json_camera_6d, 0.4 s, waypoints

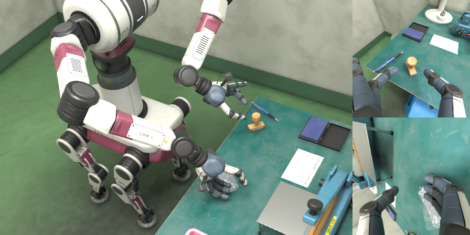R 181 214 1522, 71 59 38, -67 40 63, 55, tips 0 -37 145, 23 35 147, 0 35 147, -23 35 147. L 229 -31 1694, 85 46 27, -16 70 -70, 55, tips 0 37 145, 23 -103 129, 0 -35 147, -23 -102 130. Camera 1268, -12 -71 -69
{"right": {"position": [0.181, 0.214, 1.522], "rotation": [-0.219, 0.699, -0.681, -0.666, 0.403, 0.628], "gripper": 0.055, "thumb": [0.000, -0.037, 0.145], "index": [0.023, 0.035, 0.147], "middle": [0.000, 0.035, 0.147], "ring": [-0.023, 0.035, 0.147]}, "left": {"position": [0.229, -0.031, 1.694], "rotation": [0.507, -0.549, -0.665, -0.158, 0.699, -0.697], "gripper": 0.055, "thumb": [0.000, 0.037, 0.145], "index": [0.023, -0.103, 0.129], "middle": [0.000, -0.035, 0.147], "ring": [-0.023, -0.102, 0.130]}}

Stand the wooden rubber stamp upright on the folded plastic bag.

{"right": {"position": [0.181, 0.214, 1.522], "rotation": [-0.212, 0.699, -0.683, -0.667, 0.408, 0.624], "gripper": 0.054, "thumb": [0.000, -0.037, 0.145], "index": [0.023, 0.035, 0.147], "middle": [0.000, 0.036, 0.146], "ring": [-0.023, 0.035, 0.147]}, "left": {"position": [0.238, -0.026, 1.696], "rotation": [0.506, -0.547, -0.667, -0.165, 0.698, -0.697], "gripper": 0.040, "thumb": [0.000, 0.031, 0.144], "index": [0.023, -0.102, 0.130], "middle": [0.000, -0.028, 0.146], "ring": [-0.023, -0.102, 0.129]}}
